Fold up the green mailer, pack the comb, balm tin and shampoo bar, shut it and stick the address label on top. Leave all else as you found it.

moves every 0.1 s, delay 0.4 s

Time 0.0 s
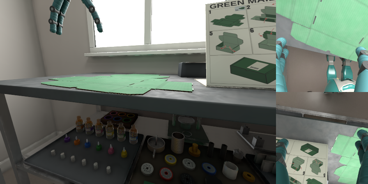C513 R553449276500600501400500509126t500425646i512574647m488574647e612412237 L454470342500600500599500490126t500575645i512426647m488426647e403426289

hold
R500497500e498493494 L500497500e499503502
R500491499e493481483 L500490499e498505506
R500482499501500500500e488469476 L499482499e498503507
R500475499e485464474 L499475499501500500500e500498507
R500473499501500500500e484464476 L500473500e502494506
R501476500e486468481 L500476500e503491505
R501478500e491473489 L500479500e503489503
R500480500e496477495 L500480500e503489502
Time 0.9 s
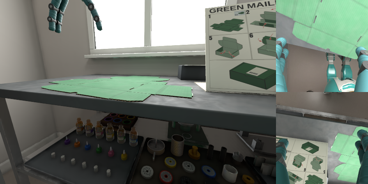C513 R553447275500600501400500508126t500425646i512574647m488574647e608406228 L454468341500600501599500490126t500575645i512426647m488426647e403432291

R500481500e498478498 L501480500e504489502
R500482501e499478499 L500483501e504490502
R500488502e500478500 L500490501499500500500e502492502
R500497502499500500500 L500499501e501502503
L500503501e501506503
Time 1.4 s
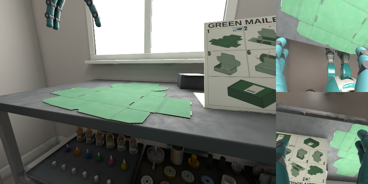C513 R553446273500600501400500508126t500425646i512574647m488574647e603403220 L454467339500600501599500490126t500575645i512426647m488426647e404438291

Le501504502
R500498500 L500497500500500500500
hold
hold
B500502499
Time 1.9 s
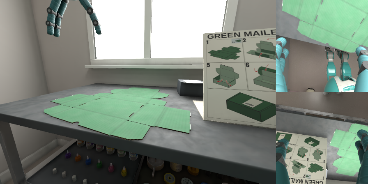C513 R553450273500600500400500508126t500425646i512574647m488574647e603403220 L454472339500600500599500490126t500575645i512426647m488426647e405444292

B501505498
B501508496
B501511495
B501515493
B502518491
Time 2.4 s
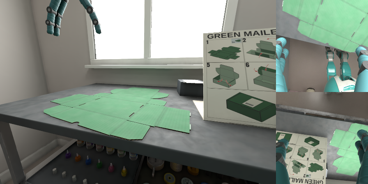C513 R553450273500600500400500508126t500425646i512574647m488574647e603404220 L454471339500600500599500490126t500575645i512426647m488426647e405444292

B502521490
B503523489
B503526488
B503528487
B503530485
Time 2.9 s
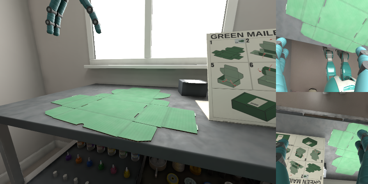C513 R553450273500600500400500508126t500425646i512574647m488574647e603404220 L454471339500600500599500490126t500575645i512426647m488426647e405444292

B504532484
B504534484
B504536483
B504537482
B504538482
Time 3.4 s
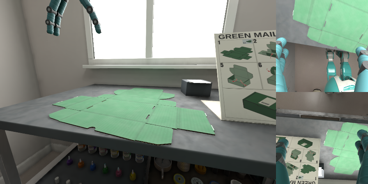C513 R553450273500600500400500508126t500425646i512574647m488574647e603404220 L454471339500600500599500490126t500575645i512426647m488426647e405444292

B504538482
B504539482
B505539482
B505539481
B504538481
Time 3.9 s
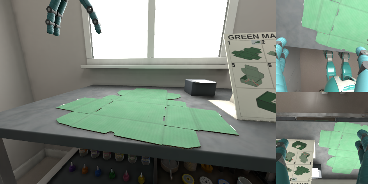C513 R553450273500600500400500508126t500425646i512574647m488574647e603404220 L454471339500600500599500490126t500575645i512426647m488426647e405444292

B504537482
B504536483
B504534484
B504533484
B504531485
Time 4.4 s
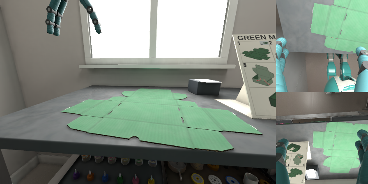C513 R553450273500600500400500508126t500425646i512574647m488574647e603404220 L454471339500600500599500490126t500575645i512426647m488426647e405444292

B503529486
B503527487
B502524489
B502522490
B502519491
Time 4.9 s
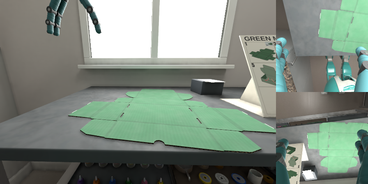C513 R553450273500600500400500508126t500425646i512574647m488574647e603403220 L454471339500600500599500490126t500575645i512426647m488426647e405444292

B502516492
B501512494
B501509496
B501506497
hold
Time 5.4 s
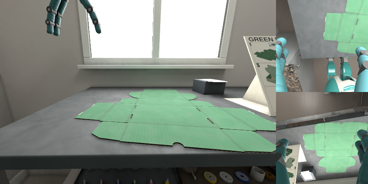C513 R553450273500600500400500508126t500425646i512574647m488574647e603403220 L454471339500600500599500490126t500575645i512426647m488426647e405444292

hold
hold
hold
hold
hold
